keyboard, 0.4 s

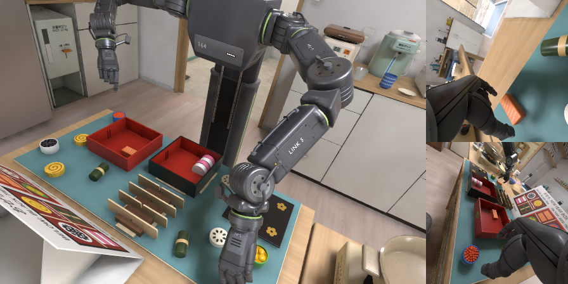R -283 410 819, 0 100 0, 40 0 -92, 35, tips 13 7 104, 13 73 105, 5 37 62, -8 34 56, -18 33 50. L 135 506 247, 36 93 -5, 48 -14 87, 43, tips 13 -1 105, 12 -77 106, 5 -37 63, -8 -34 55, -18 -33 50. Base. Camera 1281, 10 59 80, 99 -17 0

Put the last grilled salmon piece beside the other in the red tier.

L> f21 s1 e1
